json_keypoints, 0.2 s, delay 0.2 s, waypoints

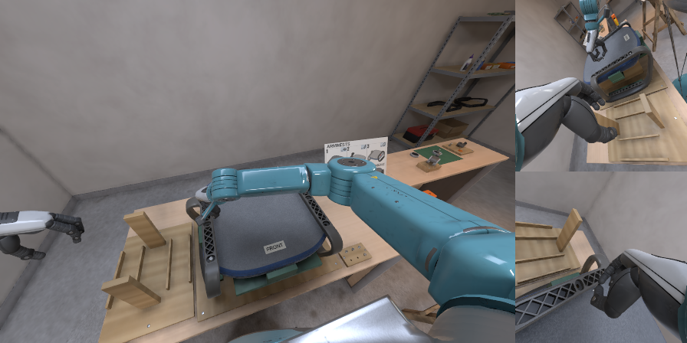R 476 24 301, 0 -1 -100, 88 48 0, 0, tips 17 34 107, 19 55 108, 7 44 66. L 424 372 386, 0 0 -100, -39 92 0, 50, tips 15 -14 124, 21 -79 125, 4 -79 125. Base. Head -17 41. Camera 102 -25 787, 72 -22 -66, -30 -95 0
{"right": {"points": [476.3, 24.9, 421.1, 467.5, 19.2, 301.2, 485.0, 28.8, 301.1], "thumb": [17.2, 34.5, 106.7], "index": [18.6, 55.1, 108.4], "middle": [6.7, 43.7, 66.5]}, "left": {"points": [424.3, 371.7, 505.5, 410.6, 403.8, 385.5, 438.1, 339.6, 385.5], "thumb": [15.0, -14.4, 123.9], "index": [20.8, -79.0, 125.1], "middle": [3.8, -79.4, 125.1]}, "base": [0.0, 0.0, 0.000], "head": [-0.302, 0.721]}

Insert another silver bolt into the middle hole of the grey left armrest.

{"right": {"points": [474.6, 42.3, 392.9, 465.9, 37.2, 272.9, 483.9, 47.5, 273.0], "thumb": [17.1, 37.7, 105.0], "index": [19.8, 52.4, 107.1], "middle": [6.6, 43.7, 66.4]}, "left": {"points": [424.5, 371.6, 505.7, 410.9, 403.6, 385.7, 438.4, 339.3, 385.8], "thumb": [14.8, -14.5, 123.9], "index": [20.8, -78.4, 125.1], "middle": [3.9, -78.6, 125.0]}, "base": [0.1, -0.3, 0.000], "head": [-0.318, 0.707]}
